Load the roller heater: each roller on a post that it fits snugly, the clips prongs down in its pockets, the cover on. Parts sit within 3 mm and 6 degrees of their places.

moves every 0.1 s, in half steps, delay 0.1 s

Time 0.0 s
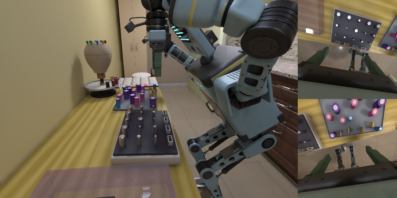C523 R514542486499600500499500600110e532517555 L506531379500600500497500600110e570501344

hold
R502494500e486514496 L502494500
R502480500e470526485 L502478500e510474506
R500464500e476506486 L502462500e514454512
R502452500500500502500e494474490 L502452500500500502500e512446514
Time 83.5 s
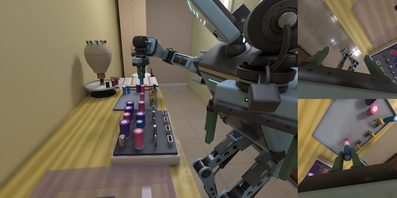C523 R487562483499600501560500580024e536536535 L541554303500600500431500572110e613496275

R503500392499470498500e439482448
R503502392498470501500e441478441
R503502390498470501500
R503500390500470500500
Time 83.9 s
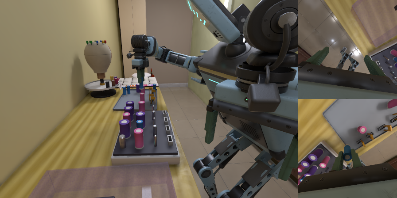C523 R487562459499600500540500591024e523531523 L541554303500600500431500572110e613496275

R503500392500470500500
R503500392498468501500e451486419
R501500392498470501500e458480415
R503500392500470500500
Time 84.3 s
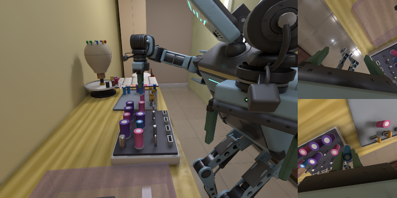C523 R488562434499600500518500598024e510528505 L541554303500600500431500572110e613496275

R503506392500474500500
R501514399498480501500
R501528430498488501500
R502538466
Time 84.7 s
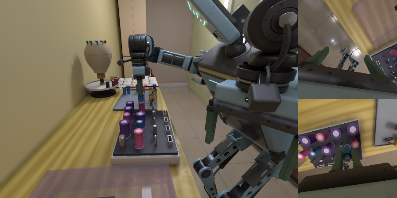C523 R488563411499600500498500600024e503526484 L541554302500600500431500572110e613496275

R500530487
R501514497
R500504500
hold
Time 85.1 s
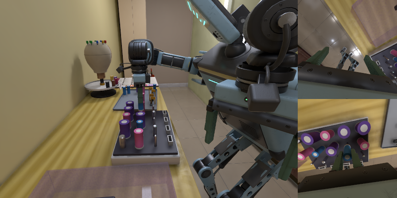C523 R489569406499600500496500600024e501529481 L541554303500600500431500572110e613496275

hold
hold
R500506500
R500512500
R498516501
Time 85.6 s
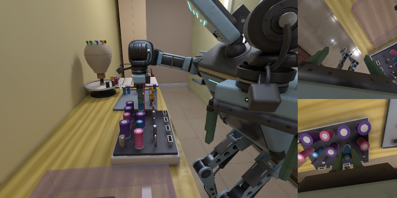C523 R488570406499600500496500600024e501529481 L541554303500600500431500572110e613496275

R500520500
R500528500
R500542500
R498546501e498514507
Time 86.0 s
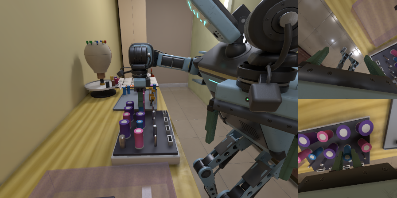C523 R489574406499600500496500600024e501531481 L541554303500600500431500572110e613496275

R498548501
R498544501
R498540501
R498528501
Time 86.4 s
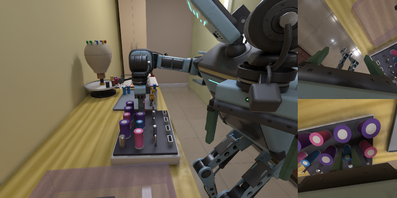C523 R488582406499600500496500600024e500534482 L541554303500600500431500572110e613496275

R498518501
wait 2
R498512501
R498506501500500500510
R498506501500500500509
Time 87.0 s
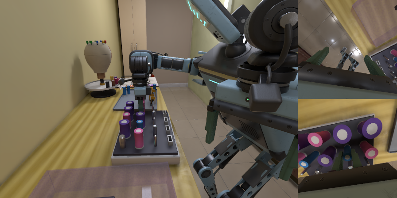C523 R489582406499600500496500600024e500535482 L541554303500600500431500572110e613496275

R498504501
hold
R500494500
R500476500
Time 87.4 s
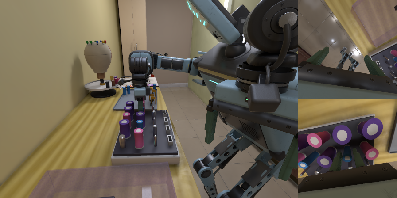C523 R488583406499600500496500600033e500535482 L541554303500600500431500572110e613496275

R500452500
R501426502
R500416513500500500508
R498440547
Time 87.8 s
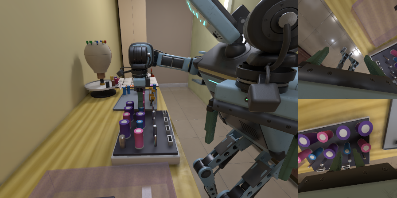C523 R488570406499600499496500600033e501531481 L541554303500600500431500572110e613496275

R497478583e522492577
R497502602
R497512602
R499518601
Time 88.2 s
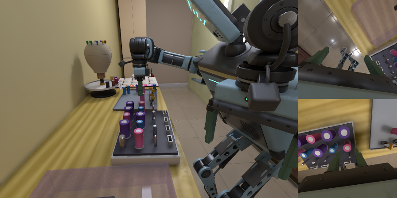C523 R488566425499600499496501600041e506528495 L541554303500600500431500572110e613496275

R499518601
R497518602
R497516602502500499500e552516572
R499516601e557510568
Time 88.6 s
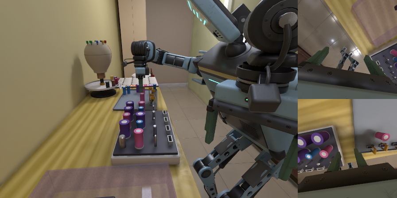C523 R487570447499600499496501600041e515534514 L541554303500600500431500572110e613496275

R498516599
R496516600
R496520600
R497530595
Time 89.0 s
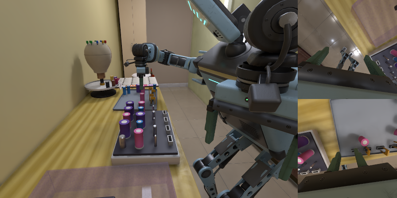C523 R487574470499600500496500600041e529537529 L541554303500600500431500572110e613496275

R499540582
R498546553
R498544521
R500528506
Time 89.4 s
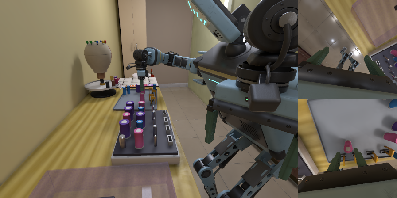C523 R487582485499600500496500600041e541541538 L541554303500600500431500572110e613496275

R500512500
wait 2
R500500500
hold
R500502500
R500514500
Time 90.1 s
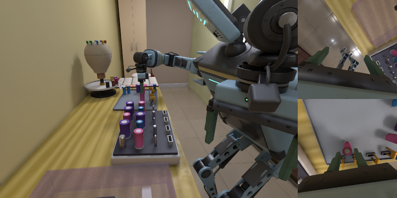C523 R487585485499600500496500600041e542542538 L541554303500600500431500572110e613496275

R500528500
R500534500
R500532500
R500524500
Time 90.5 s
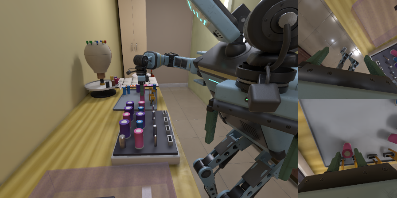C523 R486590485499600500496500600041e542543538 L541554303500600500431500572110e613496275

R500516500
hold
hold
R500500500500500500486
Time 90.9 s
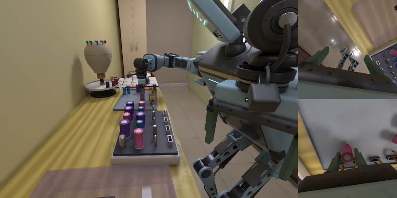C523 R487594485499600500496500600041e542544538 L541554303500600500431500572110e613496275

hold
hold
hold
R500496500
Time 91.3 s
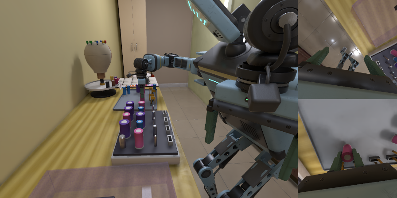C523 R487594485499600500496500600031e542544538 L541554303500600500431500572110e613496275

R500476500
R500448500
R500422500
R499402498
